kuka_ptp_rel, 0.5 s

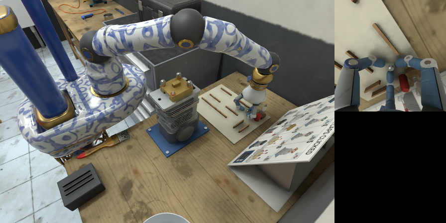R joints 57 69 35 65 -39 58 49, 519 -375 12, 0 1 -100, 37 -93 -1, 25, tips 0 -20 132, 18 10 132, -18 10 133. Torso joints 577. Base. Camera -60 -644 622, 35 58 -73, 83 -56 -4

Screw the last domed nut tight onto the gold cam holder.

PTP_REL {A1 0.05, A2 -0.03, A3 0.01, A4 0.05, A5 0.01, A6 -0.03, A7 -0.02}
GRIP(14.0)
SET_thumb({thumb_x 0.0, thumb_y 4.8, thumb_z 0.2})
SET_index({index_x -3.8, index_y -2.3, index_z -0.2})
SET_middle({middle_x 5.6, middle_y -3.5, middle_z -0.1})
